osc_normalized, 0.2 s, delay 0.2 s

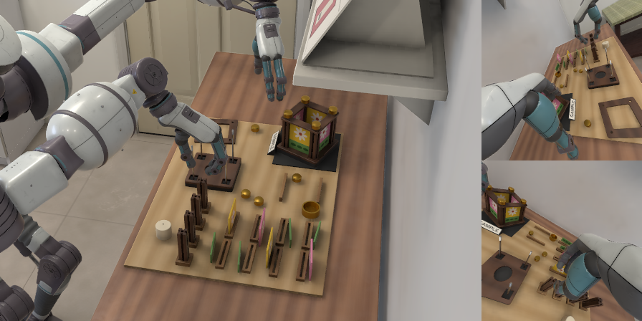R 683 135 155, 0 1 -100, 97 22 0, 28, tips 22 33 152, 33 82 154, 9 82 154. L 653 514 166, 0 -2 -100, -72 70 -1, 119, tips 21 14 152, 30 -130 154, 6 -130 154. Base. Camera 1351 -858 1114, -39 68 -62, 87 49 0

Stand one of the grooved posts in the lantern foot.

[-0.004, 0.001, -0.038, 0.003, -0.005, 0.012, 0.48, 0.000, 0.000, 0.000, 0.000, 0.000, 0.000, 0.000, 0.000, 0.000, 0.000, 0.000, 0.000, 0.000, 0.000, 0.000, -1.00, 0.000, 0.000, 0.000, 0.000, 0.000, 0.000, 0.000, 0.000, 0.000, 0.000, 0.000, 0.000]
